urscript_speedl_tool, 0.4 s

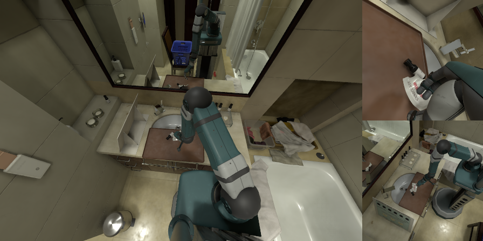R -6 874 425, 20 98 6, -66 9 75, 33, tips 15 23 124, 21 71 125, 4 71 125. Base. Head 8 55. Camera 1755, 0 82 57, 100 0 0

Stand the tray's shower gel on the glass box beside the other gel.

speedl(in_tool([-0.001, -0.019, -0.007, -0.14, 0.12, 0.27]), a=5)
rq_move(168)
set_thumb([0.000, 0.000, 0.000])
set_index([0.000, 0.000, 0.000])
set_middle([0.000, 0.000, 0.000])
set_base([0.000, 0.000, 0.000])
set_head([0.00, 0.00])
